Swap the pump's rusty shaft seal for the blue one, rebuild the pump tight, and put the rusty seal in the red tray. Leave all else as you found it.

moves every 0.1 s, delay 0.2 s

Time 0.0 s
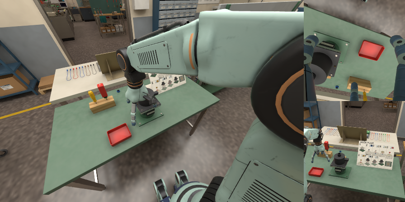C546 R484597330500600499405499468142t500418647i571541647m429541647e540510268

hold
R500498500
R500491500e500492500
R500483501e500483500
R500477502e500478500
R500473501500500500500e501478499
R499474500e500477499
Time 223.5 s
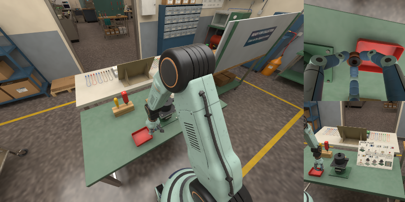C546 R502671341500600500401500484024t500480646i517510645m481510646e521530308

hold
hold
R499500500
R491502498500496500500
R481505497500492500500
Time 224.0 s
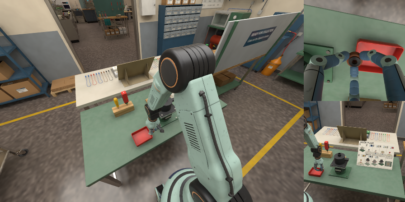C546 R502671342500600500401500484024t500480646i517510646m482510646e520530309

R470507496500488500500
R463509495500484500500
R465513495500483500500
R474515496500484501500
R485517497500488501500
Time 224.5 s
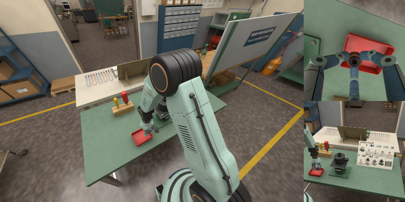C546 R490674340501600500406500467024t500480646i517510646m482510646e513534309

R493518499501492501500
R498511500501496500500
R499503500500499500500
hold
hold
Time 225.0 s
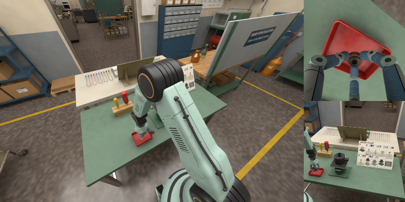C546 R482682338500600500414500449024t500480646i517510646m482510646e506541311

R499509501
R497517503
R497521503
R499520501
R500514500
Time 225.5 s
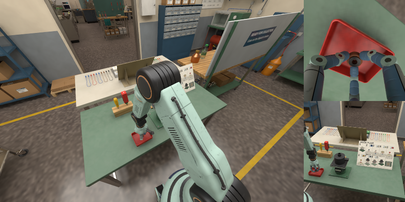C546 R481686339500600500414500449024t500480646i517510646m482510646e504544313

R500509500
R501505499
hold
hold
Rt500506498i492496497m509495496
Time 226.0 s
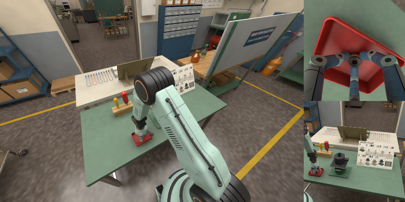C546 R481692339500600500414500449024t500481646i517510645m482510646e502549316

R500501500t500499500i500499500m501500500
R500500500500501500500t500498500i502501500m498501500
R500498500t500496500i503502500m497502500
R500487500t500489500i509506500m491505500
R500474500t500477500i520512500m480512500
R500462499t500477501i520512501m481511501
R500456500t500485500
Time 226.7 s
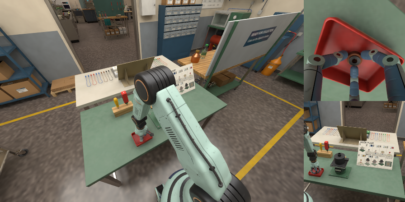C546 R481690339500600500413500450034t500475646i521512646m477513646e503547315

R500453500
R500453500
R500452500i501500500
R501454500
R500463500
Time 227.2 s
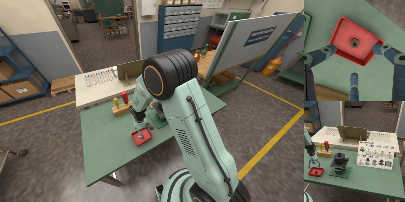C546 R481667339500600501413500450079t500452646i541524647m459524647e512531304

R500474500
R500487501
hold
hold
hold
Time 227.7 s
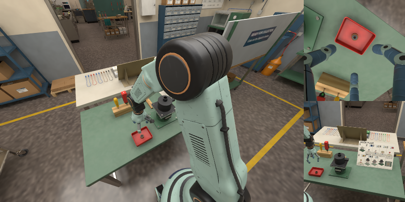C546 R481650339500600500414500450079t500452646i541524647m459524647e519522295

hold
hold
hold
hold
hold
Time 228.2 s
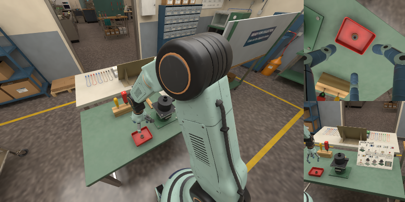C546 R481650339500600500414500450079t500452646i541524647m459524647e519522295

hold
hold
hold
hold
hold
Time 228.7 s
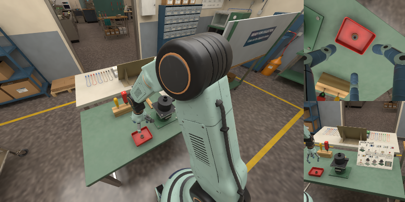C546 R481650339500600500414500450079t500452646i541524647m459524647e519522295

done
